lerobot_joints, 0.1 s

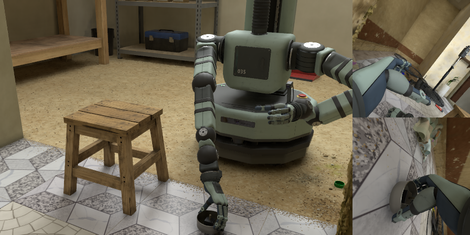R joints 77 -18 12 30 -2 -6 -63, 646 57 20, 38 -18 -91, 43 90 0, 80, tips 13 -10 103, 18 85 105, 3 81 105, -10 79 102. L joints 78 62 53 134 -71 31 -55, 490 150 347, 59 -81 3, -80 -59 -14, 81, tips 13 10 103, 18 -89 104, 3 -89 105, -11 -90 102. Torso joints 18. Camera 1511 370 699, -83 -43 -35, -46 89 1
{"right_j1.pos": 76.9, "right_j2.pos": -18.2, "right_j3.pos": 12.4, "right_j4.pos": 30.3, "right_j5.pos": -1.7, "right_j6.pos": -6.0, "right_j7.pos": -63.0, "right_grip.pos": 100, "right_thumb_x.pos": 12.7, "right_thumb_y.pos": -10.3, "right_thumb_z.pos": 103.3, "right_index_x.pos": 17.7, "right_index_y.pos": 84.6, "right_index_z.pos": 105.4, "right_middle_x.pos": 3.2, "right_middle_y.pos": 80.9, "right_middle_z.pos": 105.2, "right_ring_x.pos": -10.4, "right_ring_y.pos": 79.1, "right_ring_z.pos": 102.2, "left_j1.pos": 77.9, "left_j2.pos": 61.6, "left_j3.pos": 53.0, "left_j4.pos": 134.4, "left_j5.pos": -71.2, "left_j6.pos": 31.2, "left_j7.pos": -54.9, "left_grip.pos": 100, "left_thumb_x.pos": 12.6, "left_thumb_y.pos": 10.3, "left_thumb_z.pos": 103.3, "left_index_x.pos": 17.8, "left_index_y.pos": -89.0, "left_index_z.pos": 104.3, "left_middle_x.pos": 3.3, "left_middle_y.pos": -89.5, "left_middle_z.pos": 105.3, "left_ring_x.pos": -10.6, "left_ring_y.pos": -90.1, "left_ring_z.pos": 102.1, "t1.pos": 18.3}

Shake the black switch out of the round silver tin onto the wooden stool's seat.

{"right_j1.pos": 76.8, "right_j2.pos": -18.2, "right_j3.pos": 12.4, "right_j4.pos": 30.3, "right_j5.pos": -1.7, "right_j6.pos": -6.0, "right_j7.pos": -63.1, "right_grip.pos": 84, "right_thumb_x.pos": 12.7, "right_thumb_y.pos": 3.6, "right_thumb_z.pos": 106.3, "right_index_x.pos": 17.7, "right_index_y.pos": 76.6, "right_index_z.pos": 106.8, "right_middle_x.pos": 3.2, "right_middle_y.pos": 80.3, "right_middle_z.pos": 105.2, "right_ring_x.pos": -10.4, "right_ring_y.pos": 78.9, "right_ring_z.pos": 102.3, "left_j1.pos": 77.9, "left_j2.pos": 61.6, "left_j3.pos": 53.0, "left_j4.pos": 134.4, "left_j5.pos": -71.2, "left_j6.pos": 31.2, "left_j7.pos": -54.9, "left_grip.pos": 100, "left_thumb_x.pos": 12.6, "left_thumb_y.pos": 10.3, "left_thumb_z.pos": 103.3, "left_index_x.pos": 17.8, "left_index_y.pos": -89.0, "left_index_z.pos": 104.3, "left_middle_x.pos": 3.3, "left_middle_y.pos": -89.5, "left_middle_z.pos": 105.3, "left_ring_x.pos": -10.6, "left_ring_y.pos": -90.1, "left_ring_z.pos": 102.1, "t1.pos": 18.3}
